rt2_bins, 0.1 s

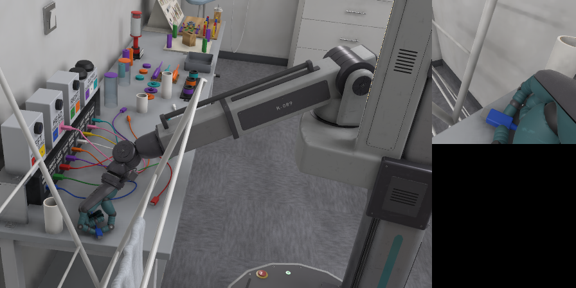R 578 441 -3, -34 36 -87, 72 69 0, 0, tips 18 35 104, 19 60 104, 7 32 75, -8 28 68, -17 30 59. Base. Camera 51 1366 874, 22 -85 -48, -95 -30 10

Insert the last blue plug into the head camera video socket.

0 125 129 130 128 128 128 255 127 128 129 128 128 128 128 128 128 128 128 127 128 128 128 128 128 128
